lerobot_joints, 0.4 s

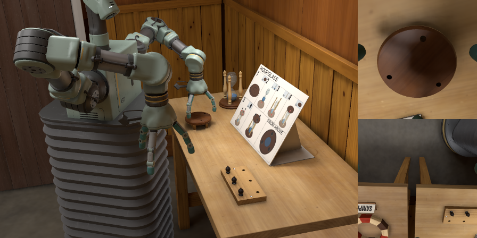R joints -12 129 12 119 -80 84 97, 360 -376 1119, 0 0 -100, 0 100 0, 142, tips 0 -82 147, 71 41 147, -71 41 147. L joints 72 102 -97 133 -128 82 143, 228 462 877, 0 0 -100, -69 73 0, 134, tips 0 75 146, 65 -37 147, -65 -37 147. Torso joints 384. Base. Camera 751 -1375 1710, -29 86 -42, 95 29 -6
{"right_j1.pos": -11.8, "right_j2.pos": 129.1, "right_j3.pos": 12.5, "right_j4.pos": 119.0, "right_j5.pos": -80.5, "right_j6.pos": 83.8, "right_j7.pos": 97.4, "right_grip.pos": 100, "right_thumb_x.pos": 0.0, "right_thumb_y.pos": -81.8, "right_thumb_z.pos": 146.7, "right_index_x.pos": 70.7, "right_index_y.pos": 40.8, "right_index_z.pos": 146.7, "right_middle_x.pos": -70.7, "right_middle_y.pos": 40.8, "right_middle_z.pos": 146.7, "left_j1.pos": 72.1, "left_j2.pos": 101.9, "left_j3.pos": -97.1, "left_j4.pos": 132.8, "left_j5.pos": -128.1, "left_j6.pos": 82.2, "left_j7.pos": 143.1, "left_grip.pos": 94, "left_thumb_x.pos": 0.0, "left_thumb_y.pos": 75.2, "left_thumb_z.pos": 146.4, "left_index_x.pos": 65.1, "left_index_y.pos": -37.5, "left_index_z.pos": 146.8, "left_middle_x.pos": -64.8, "left_middle_y.pos": -37.3, "left_middle_z.pos": 146.7, "t1.pos": 383.7, "forward.pos": 0.0, "left.pos": 0.0, "turn_left.pos": 0.0}

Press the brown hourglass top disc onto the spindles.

{"right_j1.pos": -11.8, "right_j2.pos": 129.1, "right_j3.pos": 12.5, "right_j4.pos": 119.0, "right_j5.pos": -80.5, "right_j6.pos": 83.8, "right_j7.pos": 97.4, "right_grip.pos": 100, "right_thumb_x.pos": 0.0, "right_thumb_y.pos": -81.8, "right_thumb_z.pos": 146.7, "right_index_x.pos": 70.7, "right_index_y.pos": 40.8, "right_index_z.pos": 146.8, "right_middle_x.pos": -70.7, "right_middle_y.pos": 40.8, "right_middle_z.pos": 146.8, "left_j1.pos": 71.7, "left_j2.pos": 101.6, "left_j3.pos": -97.8, "left_j4.pos": 132.9, "left_j5.pos": -128.6, "left_j6.pos": 81.3, "left_j7.pos": 143.6, "left_grip.pos": 95, "left_thumb_x.pos": 0.0, "left_thumb_y.pos": 75.2, "left_thumb_z.pos": 146.3, "left_index_x.pos": 65.7, "left_index_y.pos": -37.3, "left_index_z.pos": 146.5, "left_middle_x.pos": -64.7, "left_middle_y.pos": -36.9, "left_middle_z.pos": 147.3, "t1.pos": 383.7, "forward.pos": 0.0, "left.pos": 0.0, "turn_left.pos": 0.0}
